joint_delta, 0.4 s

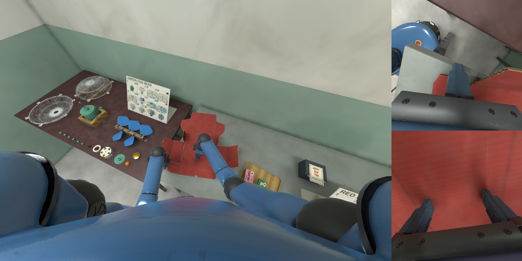R joints -27 15 66 9 -76 -61, 471 18 17, 1 17 -99, -100 7 0, 94. L joints 3 -9 94 0 -85 -97, 369 232 12, 1 0 -100, 100 -8 1, 0. Torso joints 777. Base. Camera 95 5 911, 54 4 -84, 7 -100 0

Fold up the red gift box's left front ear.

R500503475503523495500 L510504496504498490500 T499 B500500500
